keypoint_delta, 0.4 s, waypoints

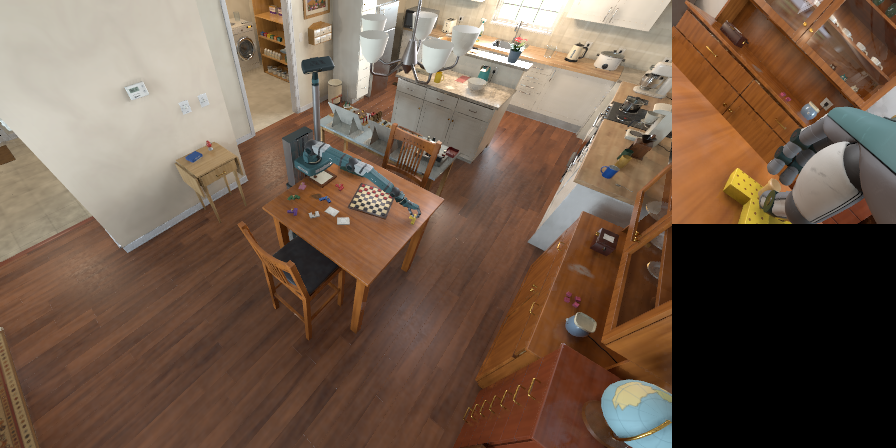R 590 1499 1389, 31 93 -18, 81 -36 -47, 16, tips 15 32 124, 24 63 125, 6 63 125. Base. Camera 1535, 1 76 66, 100 -1 0

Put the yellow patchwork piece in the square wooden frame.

R501505499495502504502499500t500499500i499500500m500500499
